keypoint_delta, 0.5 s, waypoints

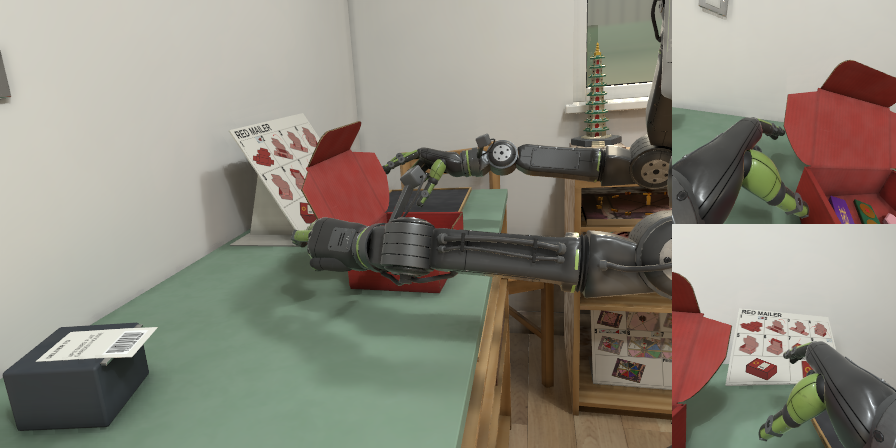R 131 248 1260, -80 58 -14, -53 -60 60, 96, tips 15 -12 123, 24 106 124, 6 106 125, -10 40 66, -21 39 60. L -21 263 870, 0 49 87, 93 33 -18, 96, tips 15 12 123, 23 -104 125, 6 -106 125, -10 -41 66, -22 -39 59. Base. Camera 1132, -2 25 97, 100 10 0

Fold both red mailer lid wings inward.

R474509515560465411511521403t500500500i500500500r500500500l500500500 Lt501500500i500498499m500500500l500500500 B500500500
